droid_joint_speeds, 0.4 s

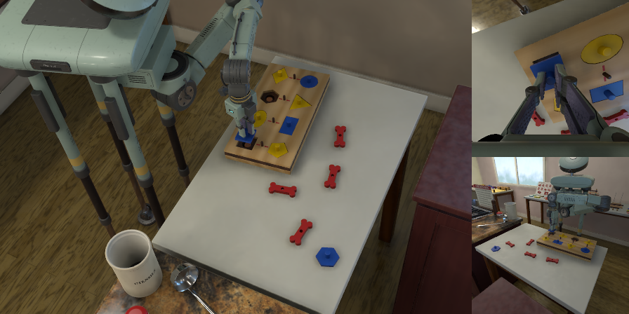R joints -62 110 59 141 -126 -92 -54, 466 -75 104, 0 1 -100, 52 86 0, 13. Torso joints 618. Base. Camera 849 -1255 1501, -22 59 -78, 97 22 -10

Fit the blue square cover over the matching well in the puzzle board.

[0.02, -0.06, 0.14, 0.07, 0.14, 0.08, -0.01, 0.93, 0.000, 0.000, 0.000, 0.000]
